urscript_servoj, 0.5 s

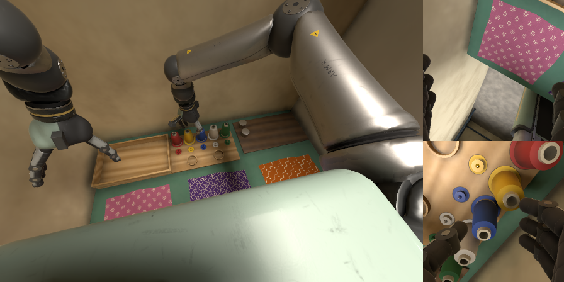R joints 102 6 -116 91 -66 9 135, 522 -4 941, 4 -2 -100, 78 62 2, 57, tips 0 -38 145, 23 36 147, 0 36 146, -23 36 147. L joints 152 33 -138 135 -76 47 -87, 314 289 1148, -31 29 -91, 25 -89 -37, 126, tips 0 76 145, 23 -74 147, 0 -74 147, -23 -74 147. Torso joints 781. Base. Head -12 60. Camera 118 -13 1493, 49 -10 -87, -21 -98 0
servoj([1.7846, 0.1101, -2.0222, 1.5799, -1.1527, 0.1640, 2.3614]) # right
rq_move(140) # right
set_thumb([0.000, -0.038, 0.145]) # right
set_index([0.023, 0.036, 0.147]) # right
set_middle([0.000, 0.036, 0.146]) # right
set_ring([-0.023, 0.036, 0.147]) # right
servoj([2.6540, 0.5763, -2.4046, 2.3506, -1.3306, 0.8142, -1.5234]) # left
rq_move(0) # left
set_thumb([0.000, 0.076, 0.145]) # left
set_index([0.023, -0.074, 0.147]) # left
set_middle([0.000, -0.074, 0.147]) # left
set_ring([-0.023, -0.074, 0.147]) # left
set_torso([0.781])
set_base([0.000, 0.000, 0.0000])
set_head([-0.2090, 1.0457])

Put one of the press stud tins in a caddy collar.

servoj([1.8595, 0.3579, -2.1352, 1.7840, -1.0598, 0.1356, 1.9548]) # right
rq_move(141) # right
set_thumb([0.000, -0.037, 0.144]) # right
set_index([0.023, 0.036, 0.146]) # right
set_middle([0.000, 0.036, 0.147]) # right
servoj([2.6515, 0.5760, -2.4049, 2.3515, -1.3291, 0.8113, -1.5213]) # left
set_torso([0.782])
set_base([0.000, 0.000, -0.0001])
